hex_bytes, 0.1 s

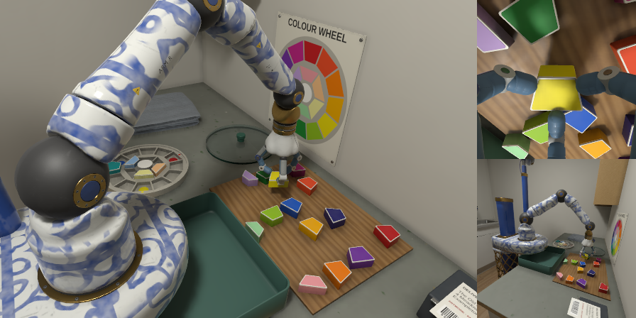R 129 546 723, 0 100 0, 88 0 -48, 39, tips 0 -28 133, 24 14 133, -23 13 132. Base. Camera 614, 2 56 83, 100 -3 0

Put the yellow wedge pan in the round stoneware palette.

7726FC7D17FB7E47E6D3B800800800800800800800800800800800800
